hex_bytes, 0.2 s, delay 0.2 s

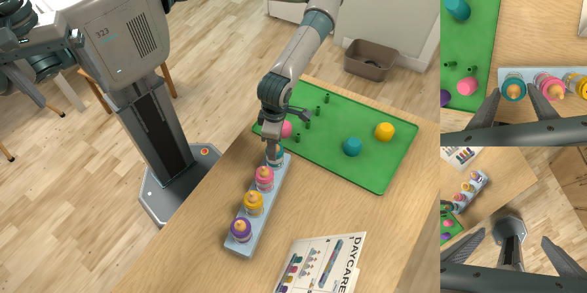R -379 453 475, 1 100 0, -99 1 -17, 128. L 48 860 565, 0 100 0, -30 0 -95, 62. Base. Camera 998, -12 82 56, 99 14 0

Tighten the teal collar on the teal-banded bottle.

8008008008008008000008018008008047ED800EC4800800800
